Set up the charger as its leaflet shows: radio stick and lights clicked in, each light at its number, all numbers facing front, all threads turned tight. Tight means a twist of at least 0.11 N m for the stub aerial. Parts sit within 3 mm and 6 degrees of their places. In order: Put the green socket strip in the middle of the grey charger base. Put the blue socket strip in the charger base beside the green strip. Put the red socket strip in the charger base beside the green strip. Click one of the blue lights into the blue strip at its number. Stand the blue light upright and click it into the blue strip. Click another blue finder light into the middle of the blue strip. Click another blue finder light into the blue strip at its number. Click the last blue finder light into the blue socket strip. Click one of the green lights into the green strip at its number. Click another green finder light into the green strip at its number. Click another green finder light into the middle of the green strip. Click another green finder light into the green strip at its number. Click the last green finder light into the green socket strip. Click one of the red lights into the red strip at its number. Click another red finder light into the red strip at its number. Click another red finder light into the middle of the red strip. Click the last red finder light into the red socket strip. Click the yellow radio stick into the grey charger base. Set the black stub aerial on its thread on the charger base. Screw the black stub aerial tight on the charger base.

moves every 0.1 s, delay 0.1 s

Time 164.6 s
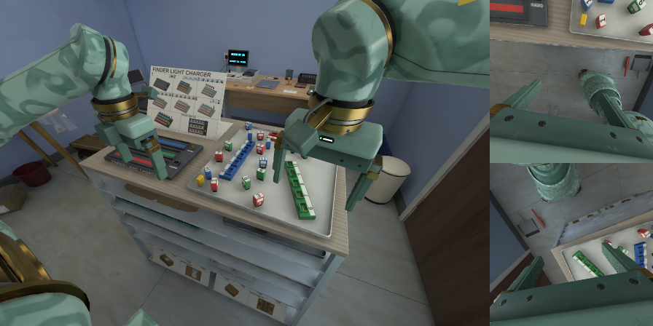C539 R527560303501600500415501552110e582506256 L442568331500600501585501448110e382541302 E530539

hold
B501501501
B503504505
R500500500 L500500500 B505509510
B508513515
B511517519
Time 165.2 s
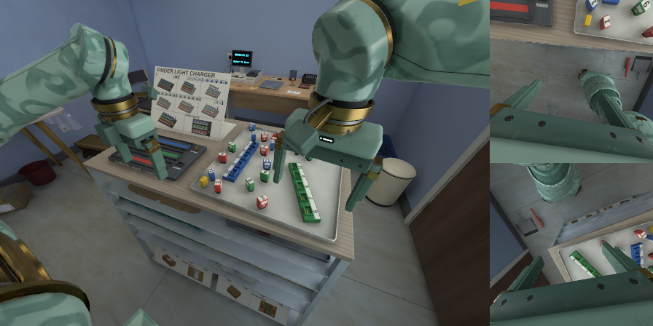C539 R527560303500600500415501552110e582506255 L442567331499600501585501448110e382541302 E530539

B514521524
B516525528
B518529532
B520533536
B521535539
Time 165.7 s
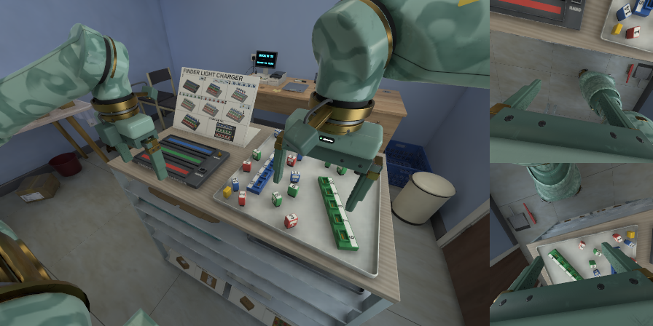C539 R527560303501600500415501552110e583506253 L442567331499600501585501448110e384541302 E530539

B522538542
B524541545
B526542547
B526543548
R500499499 B527545550
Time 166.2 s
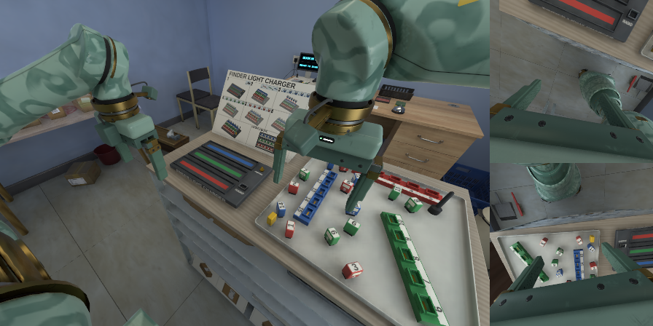C539 R527560303501600500415501552110e584506251 L442568331500600501585501448110e385541302 E530539

B527545550
B527545550
B526545549
B526544549
B525542547
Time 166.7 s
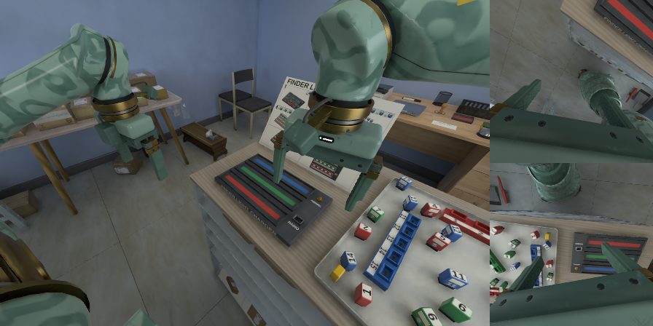C539 R527560303501600499415501552110e584506252 L442568331500600501585501448110e384541301 E530539

B525541546
B524539544
B522536540
B520534536
B519530533
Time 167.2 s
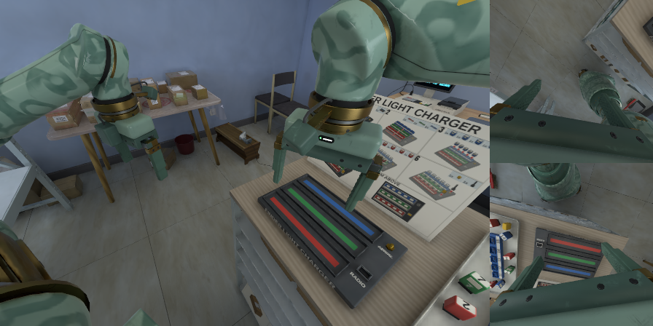C539 R527560303501600499415501552110e584506252 L442568331500600500585501448110e384541301 E530539

B517526530
B514523526
B511519521
B509514516
B507510511
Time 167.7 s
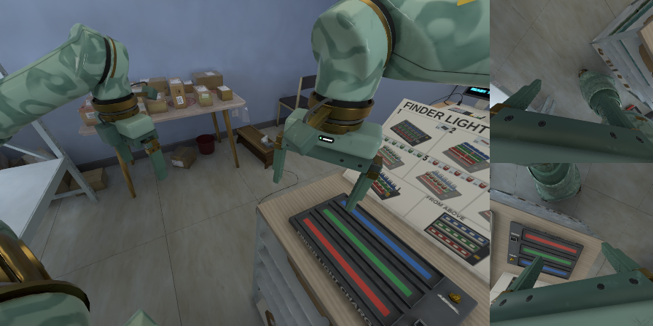C539 R527560303501600499415501552110e583506254 L442568331500600500585500448110e383541302 E530539

L501499499 B504506506
hold
hold
hold
hold
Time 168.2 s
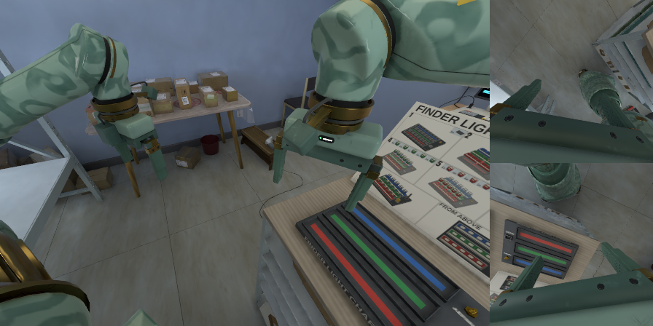C539 R527560303501600500415501552110e582506256 L442567331500600501585501448110e382541302 E530539

hold
hold
hold
E496500
E478500
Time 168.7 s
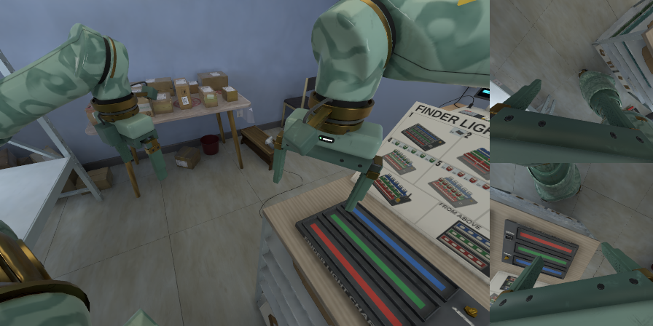C539 R527560303501600500415501552110e582506256 L442568331500600501585501448110e382541302 E530539

E450500
E417500
E387500
E364500
E351500
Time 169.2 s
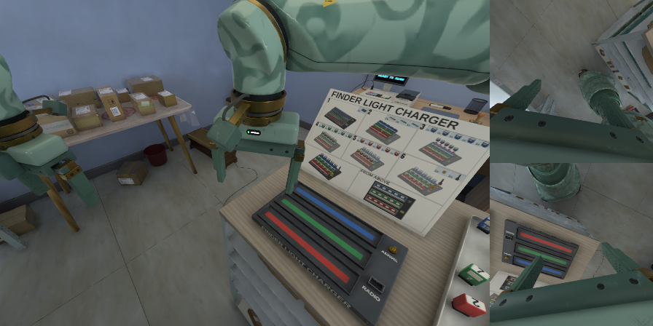C539 R497560308501600500401501517110e566506285 L408568303499600500599501483110e362541254 E509539

E349500
E357500
E376500
E404500
E439500
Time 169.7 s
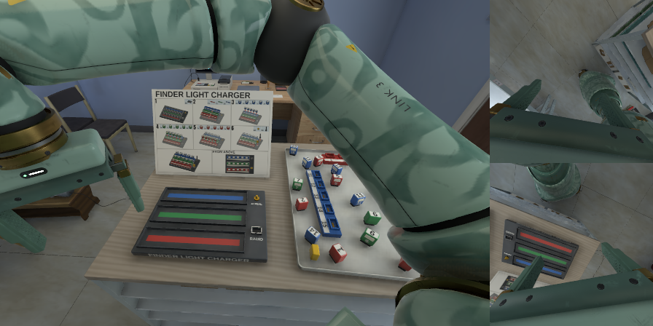C539 R441560285501600500417501444110e507506315 L380568220499600500583501556110e381541153 E465539

hold
hold
hold
hold
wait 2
R516503514500505500495 L496492516500489500500
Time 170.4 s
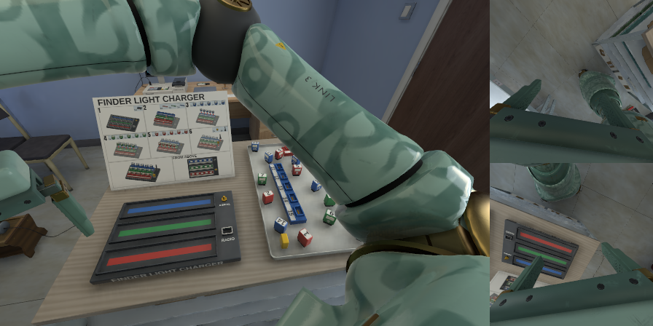C539 R433560276501600501427501432110e493506316 L383568202499600500573501568110e394541136 E456539

R532507528500509500488 L492486531500478500500
R543510539500513500500 L492483536500476501500e495443523
R547511542500515500493 L494486530500481501500e495462524
R548511542500516500500 L495492517501489500500e497480515
R547511542500517499493 L498497505501496500500
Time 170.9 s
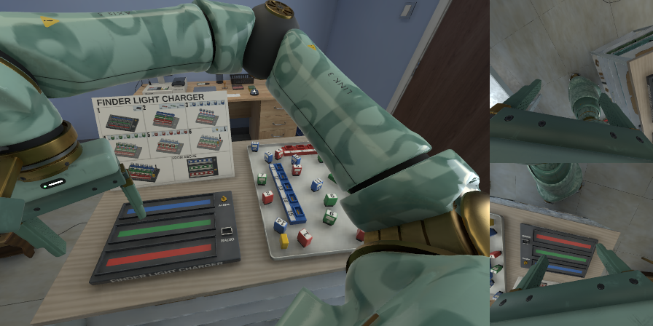C539 R449564290500600501416500446091e511508330 L380562215499600498549502587110e392518144 E456539

R548511543500518499500
R549511543500518499493
R548511543500519499500
R548511543500519499493 L500500500
R548511543500519499500
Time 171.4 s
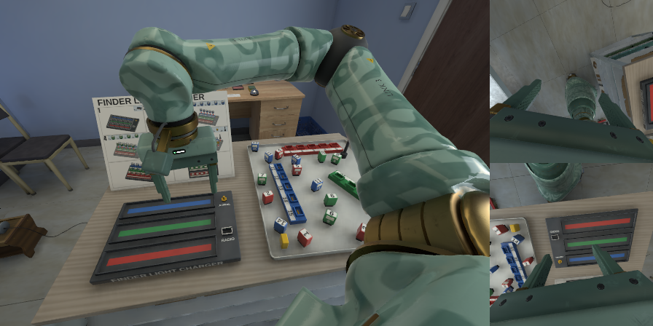C539 R475570314500600500403500477077e543516341 L379561216500600499546501589110e392517146 E456539

R548511543500520499493
R548511543501520499500
R550512542501520499493
R553512536500521499500
R556512529500521499493
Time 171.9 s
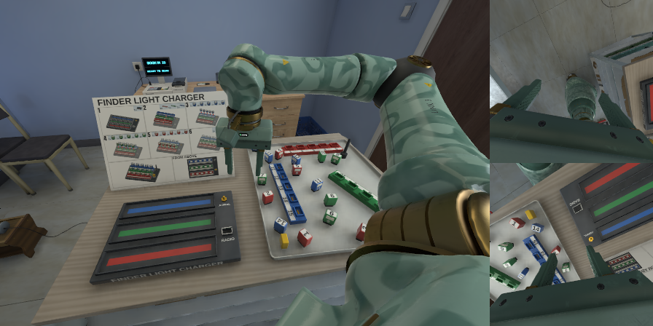C539 R502576336500600500401500514056e575527338 L379561216500600499546501589110e392517146 E456539

R560512518501520499500
R563512507501519499493
R565512501501519499500
R565511499500519499500
R564512499500519499500
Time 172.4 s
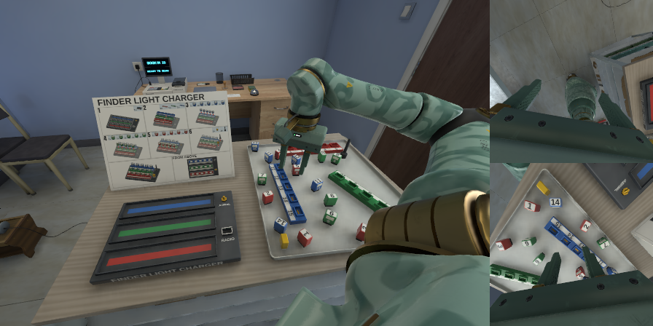C539 R534583345499600500413499549042e601545320 L379561216500600499546501589110e392517146 E456539

R564512499500518499500e532514448
R565511499500518499500e527503448
R565510499500517498497e522500450
R565511499500516498500e516499453
R563511499500515499500e511500459
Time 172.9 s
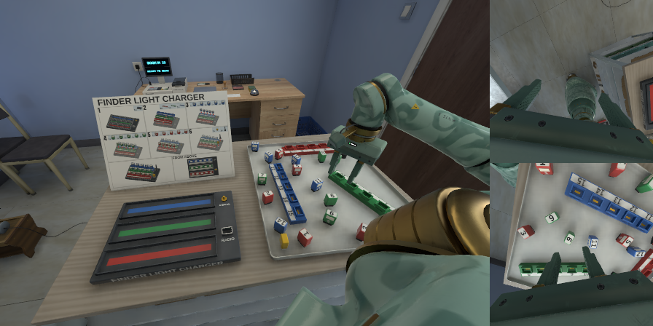C539 R569589344499600500434500575039e617553292 L379561217499600499546501589110e392517146 E456539

R553509499500512499500e507502468
R539506499500508499500
R523503500
R508501500
hold
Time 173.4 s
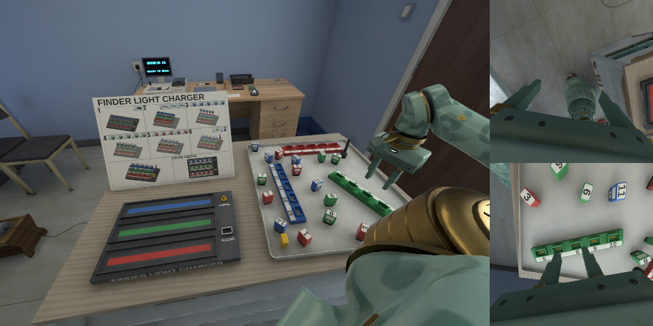C539 R593593343499600499449500586039e620553277 L379561216499600499546501589110e392517146 E456539

hold
hold
hold
L500499499
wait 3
R502508504
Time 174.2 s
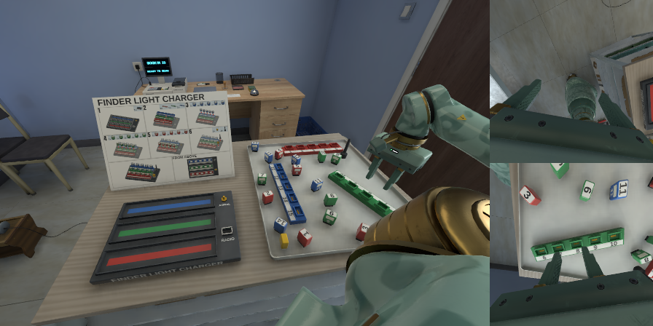C539 R593593343500600500449500586039e621553277 L379561216499600499546501589110e392517146 E456539

R503518509
R503526510501501500500
R503529507
R502529503
R500527501
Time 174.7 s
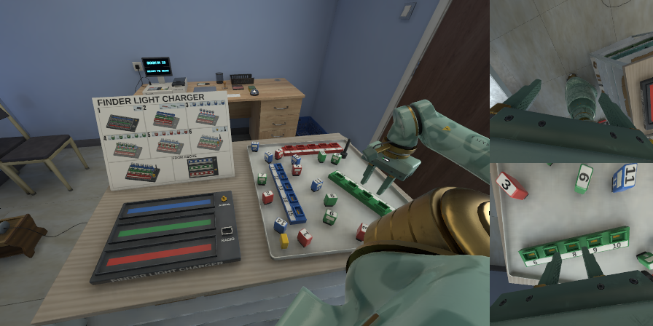C539 R595604346500600500450500586039e620556278 L379561216499600499546501589110e392517146 E456539

R500519500
R500509500500500500461
hold
hold
hold
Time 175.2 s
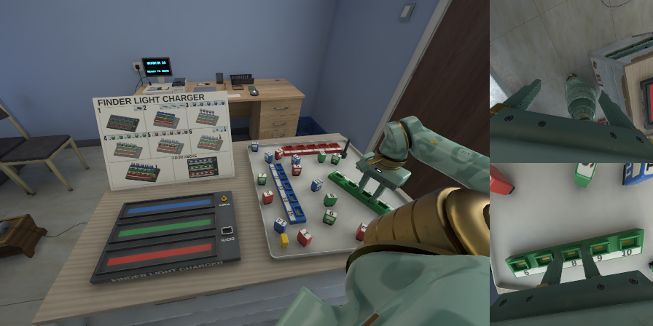C539 R595612347500600500450500586032e619559279 L379561216499600499546501589110e392517146 E456539

hold
hold
R501481500
R499460500500501500500
R487449499500505500500e502479509
R472450497500509500500e499485516 L500500499
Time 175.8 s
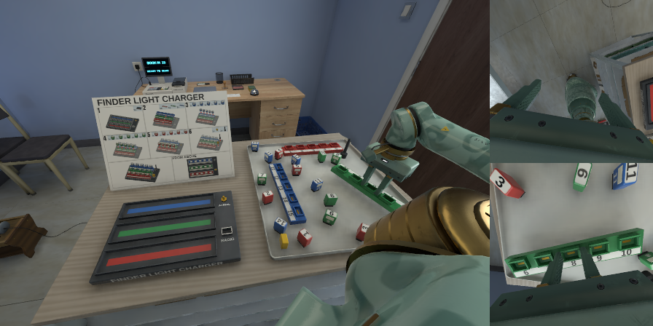C539 R594601347500600500451500587033e620554278 L379561216499600499546501589110e392517146 E456539

R456462497499514500500e495494526
R444477497499518500500e491499535
R437487497500521500500e488499539
R436492495500523501500e485497542
R435496494499524501500e479499545
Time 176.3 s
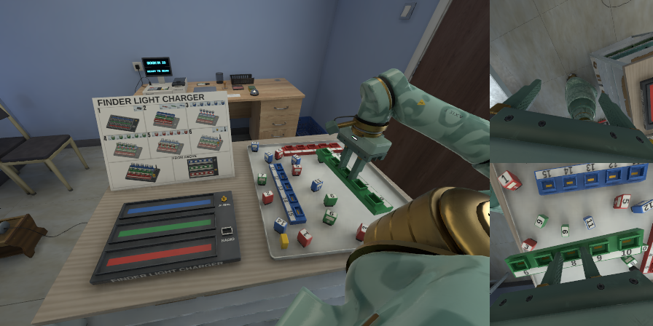C539 R567586345501600500482500598033e617550293 L379561216499600499546501589110e392517146 E456539

R435497494499524501500e474497547
R435497492500525501500e470489547
R436497490500526501500e466480545
R437498488499526501500
R437497487500526501500
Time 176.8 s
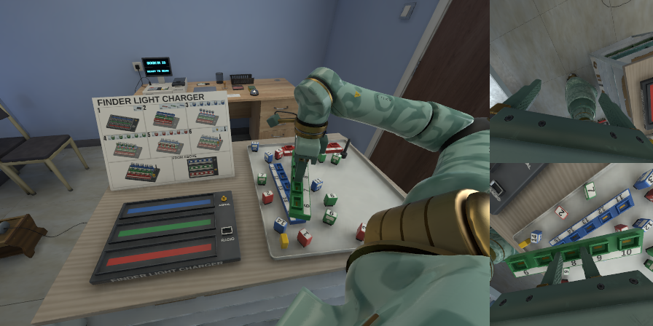C539 R532585342501600500529500596033e602545319 L379561216499600499546501589110e392517146 E456539

R437497485500527501500
R438497484500527501500
R438497482500526501500e440475527
R438497481499525501500
R439497480499525501500
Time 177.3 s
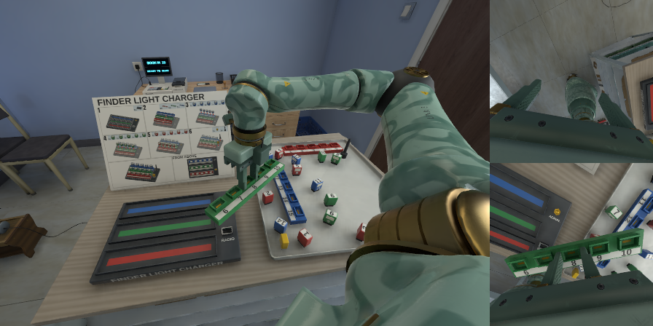C539 R498585334501600500571499570033e574530338 L379561216499600499546501589110e392517146 E456539

R439498480500525500500
R438500480500525500500
R439504480500523501500
R441512480500522501500
R446519482500520501500
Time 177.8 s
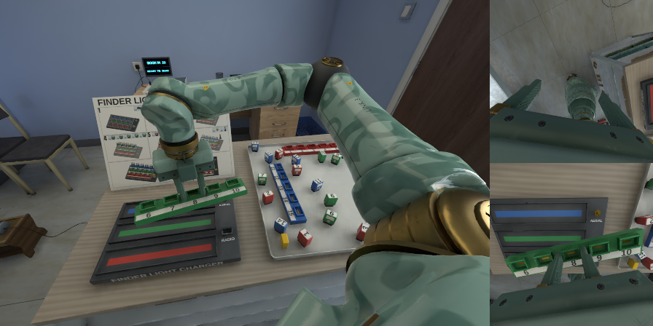C539 R465587324501600500595499532033e538527344 L379561216499600499546501589110e392517146 E456539

R462525487500515501500
R479527493500510501500
R492517497500505501500
hold
hold
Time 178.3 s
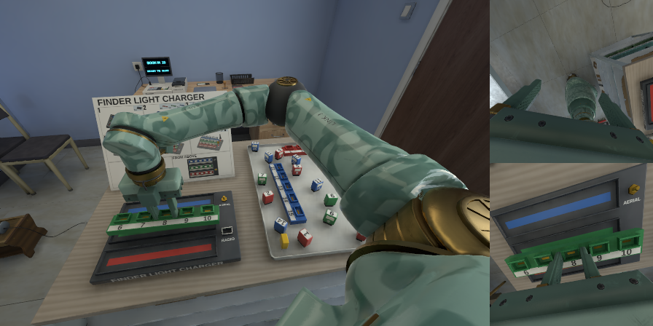C539 R451598319500600499599500512033e520535341 L379561216499600499546501589110e392517146 E456539

hold
hold
hold
R495507504500499500500
R489515507500498500500
R490518506
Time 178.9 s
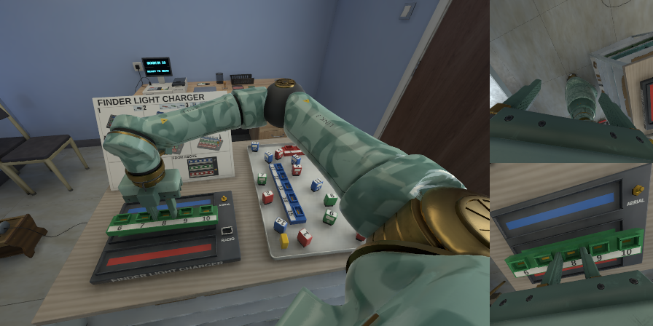C539 R449600320500600499599500513033e519535341 L379561216499600499546501589110e392517146 E456539

R494517504
R498515502 L501499499
R500512500
R501506500
hold
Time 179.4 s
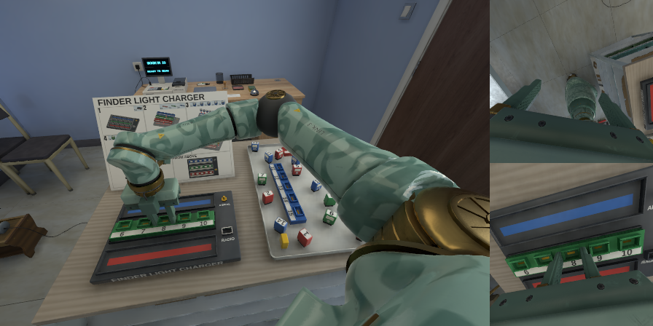C539 R447608322500600500599500514033e516540341 L379561216499600499546501589110e392517146 E456539

R501503501500500501500
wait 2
R501501501
R501501501500500500510
R501501501500500500508
R500501500
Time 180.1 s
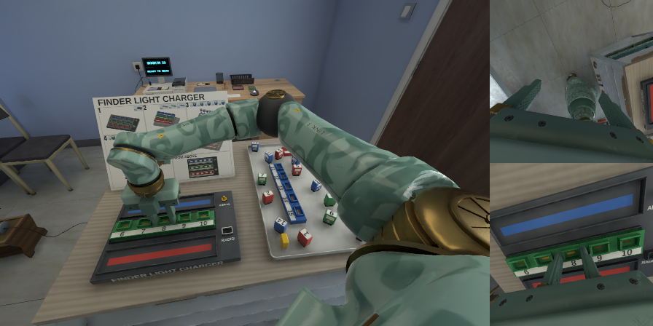C539 R447608322500600500599500514042e516540340 L379561216499600499546501589110e392517146 E456539

hold
R500497500
R501482500500498501500
R504465500500495501500
R519464506500487500500
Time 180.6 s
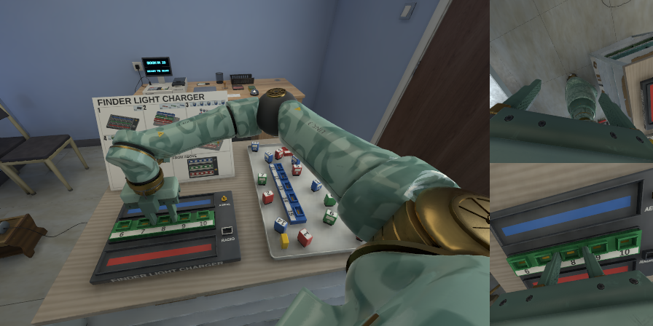C539 R447605322500600500599500515041e517538340 L379561216500600499546501589110e392517145 E456539

R536474513500480500500
R548489518499476500500
R553500520500474500500
R555505521500472499500
R556506522500471499500
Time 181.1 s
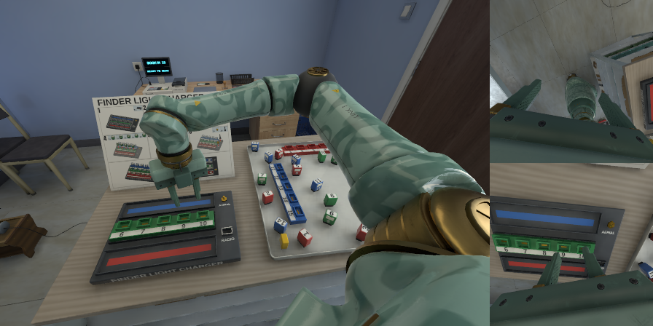C539 R466594329499600500587501550041e537531344 L379561216500600499546501589110e392517145 E456539

R557506522500470499500
R557506521500470500500
R556506521500470500500e555503487
R556506521501470499500e553505483
R556506521501471499500e552511479
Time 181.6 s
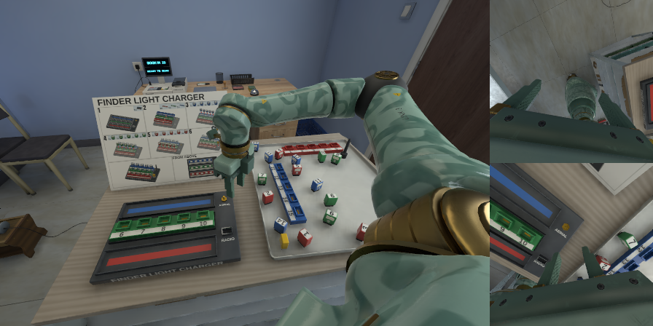C539 R496597341499600500547501588041e569532341 L379561216499600499546501589110e392517146 E456539

R556506521500472500500
R556506521500474499500
R553506521501477499500
R544505517501483499500
R533503512500489499500
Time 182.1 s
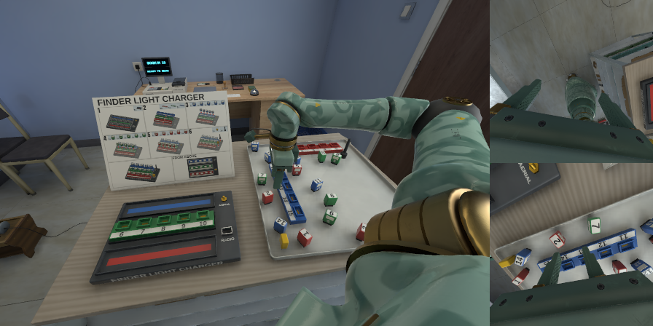C539 R526600352499600500499500600041e594541327 L379561216500600499546501589110e392517146 E456539

R518502507500495499500
R507501503
hold
hold
R501508503500499500500
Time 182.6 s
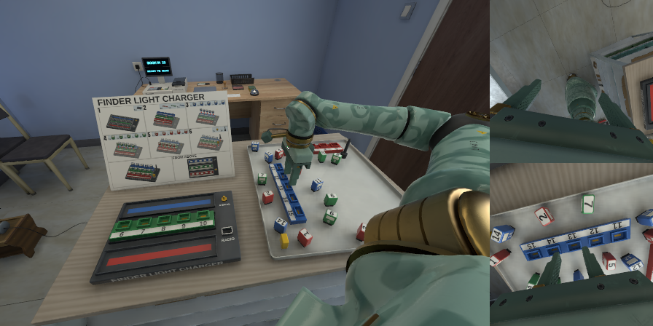C539 R535601355500600500489500599041e600544322 L379561216499600499546501589110e392517146 E456539

R502518506500498500500
R502524504
R501524501
R501517500
R500508500501500500460
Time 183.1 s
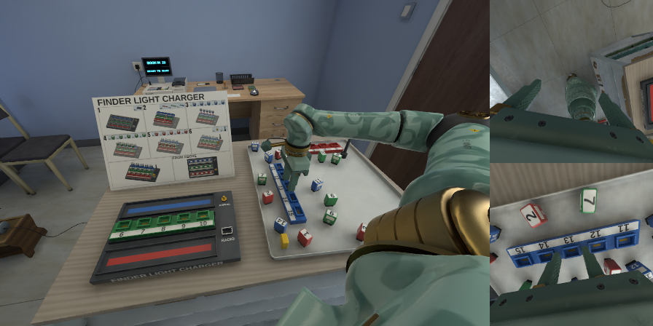C539 R535610357500600499487501599041e599544323 L379561216499600499546501589110e392517146 E456539

R500502500
hold
hold
hold
hold
R501482500
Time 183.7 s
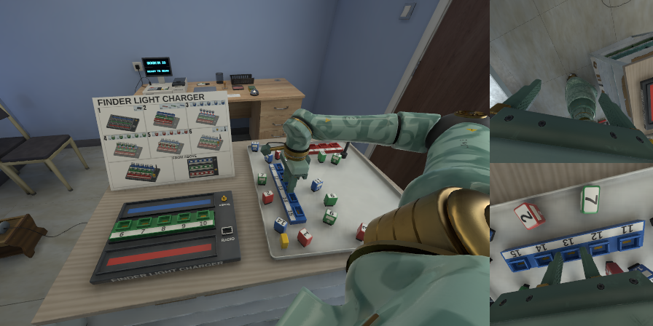C539 R535612357500600500487500599033e599544323 L379561216499600499546501589110e392517146 E456539

R499462499499499500500
R489450496500495500500
R477450492500489500500
R460464488500481500500
R447482485500474500500e462475528 Le500500500
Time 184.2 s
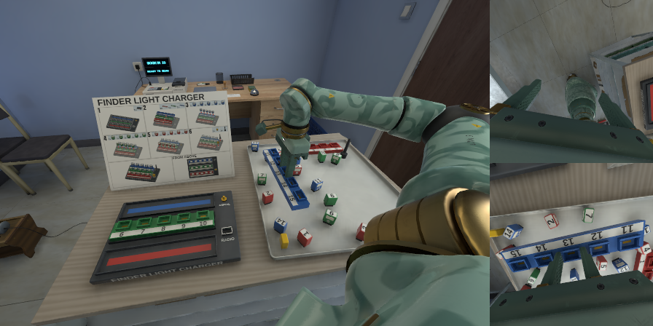C539 R528592355500600500476500597033e597542325 L379561216499600499546501589110e392517146 E456539

R441495483500470500500
R441501484501469501500
R441505484500468501500
R439506485500467501500
R438507488500466501500
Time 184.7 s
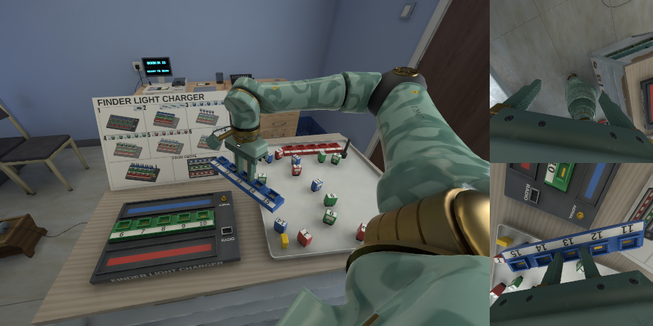C539 R497592347501600500427501568033e571530339 L379561216499600499546501589110e392517146 E456539

R438506490500466501500
R438506493500467502500
R439506497501468502500
R439506499501470501500
R440506500501473501500
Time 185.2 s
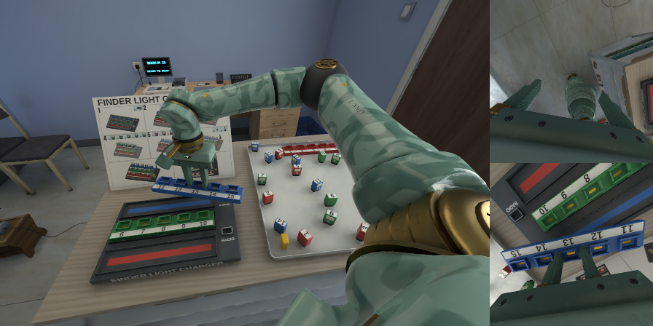C539 R463596343501600500401501512033e538527344 L379561216499600499546501589110e392517146 E456539

R450504500501480502500
R463503500500486501500
R481501500500493501500
R494499500
hold
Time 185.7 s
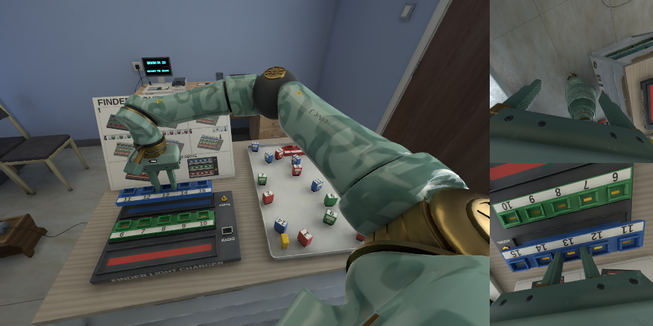C539 R443599343501600500401500485033e515530339 L379561216499600499546501589110e392517146 E456539

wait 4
R500498500
hold
hold
hold
R502506495
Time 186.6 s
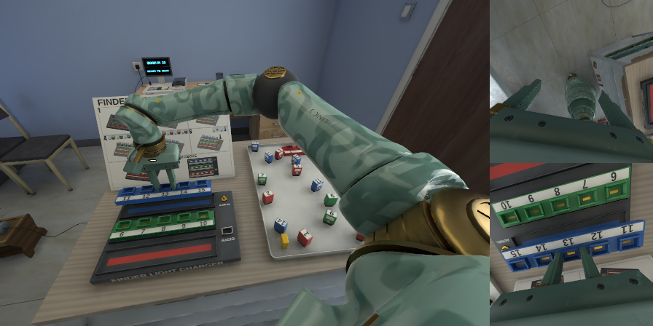C539 R443599343500600500401500485033e515530339 L379561216499600499546501589110e392517146 E456539

R503513491
R503516492
R502516495500501500500
R501514498
R501512499
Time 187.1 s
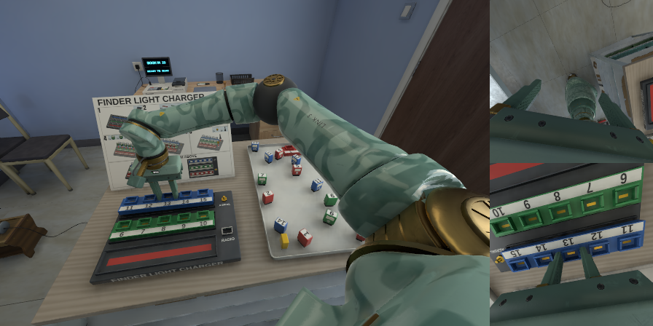C539 R444606340500600500401500486033e515533339 L379561216499600499546501589110e392517146 E456539

R501506500
hold
hold
R500500500
R500500500500500501510
R501500500500500501508
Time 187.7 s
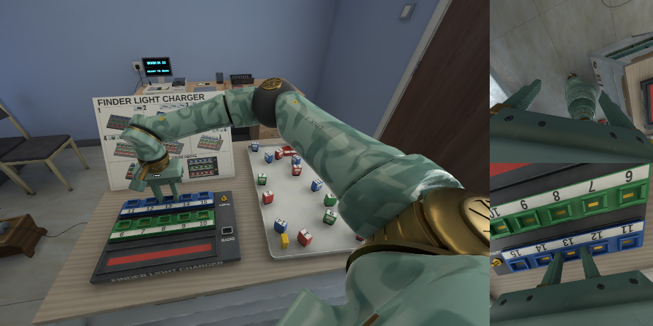C539 R444608340501600500401500485037e514534339 L379561216499600499546501589110e392517146 E456539

R501496500
R501479500500504500500
R505461502500509500500
R522463512500519500500
R541477522500529500500
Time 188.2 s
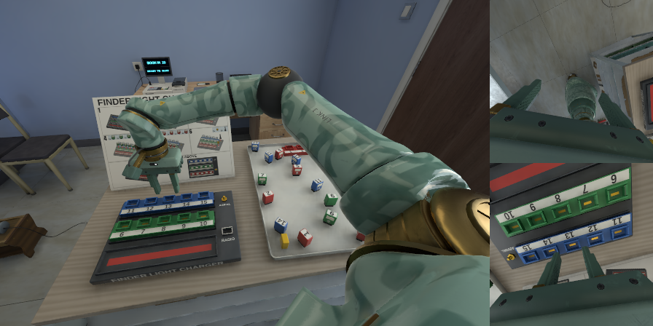C539 R446597341500600500400500496041e517530340 L379561216500600499546501589110e392517146 E456539

R552491529499534500500
R556500532499537499500
R558504532499539499500
R557504531500540499500
R557504531500541499500
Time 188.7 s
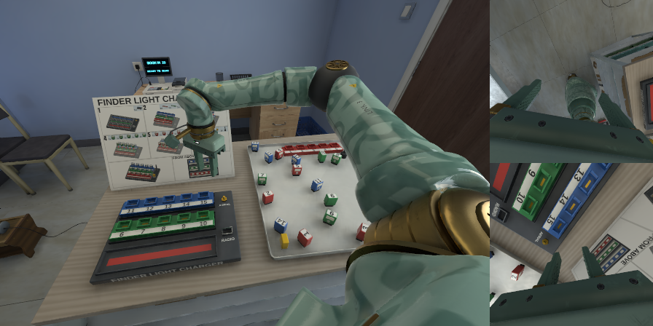C539 R475594357499600500420500559041e543528344 L379561216500600499546501589110e392517146 E456539

R557504532499543499500
R558504533499544500500
R556503532500543500500e539505491
R557503532500543499500
R557504532500543499500
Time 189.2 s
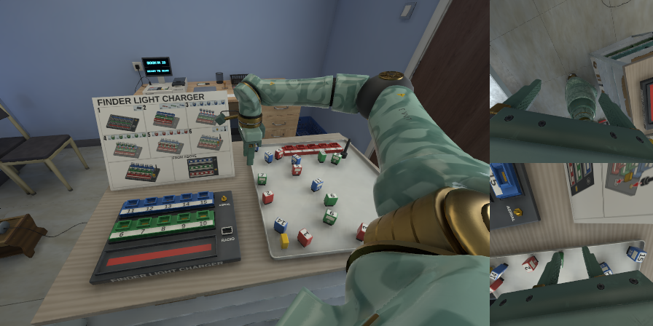C539 R506596375499600500488500599041e568532341 L379561216499600499546501589110e392517145 E456539

R557504532499543499500
R556504532499542499500
R557504533500542499500
R556503532500540499500
R556503532500539499500
